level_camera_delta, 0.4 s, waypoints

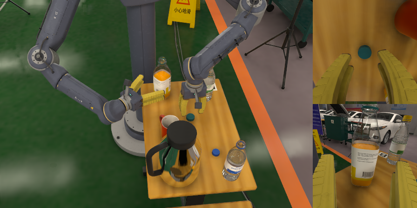R -21 877 919, 73 3 68, 69 0 -73, 110. L 141 918 807, 0 100 0, -98 0 -20, 54. Camera 1731, -1 74 68, 100 1 0

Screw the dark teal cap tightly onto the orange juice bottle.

R547501546 L500543501499500500499
